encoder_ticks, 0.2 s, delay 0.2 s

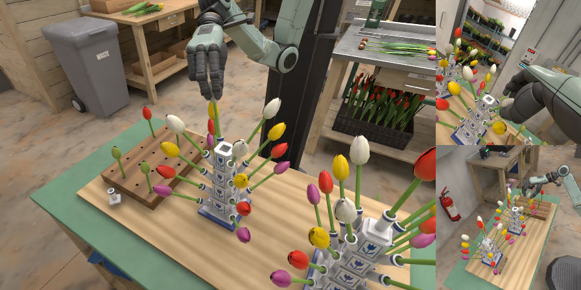R joints 35 5 128 44 -86 -24, 560 -111 1151, 37 24 -90, 91 11 41, 30, tips 19 31 149, 31 80 150, 8 80 150, -13 49 79. Torso joints 785. Camera 1029 113 1431, -68 -32 -66, -41 91 -2
2443,2106,3506,2549,1073,1779,30,19,31,149,31,80,150,8,80,150,-13,49,79,785

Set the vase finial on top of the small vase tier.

2448,2110,3513,2553,1063,1784,38,20,27,149,31,86,150,8,86,150,-13,49,80,785
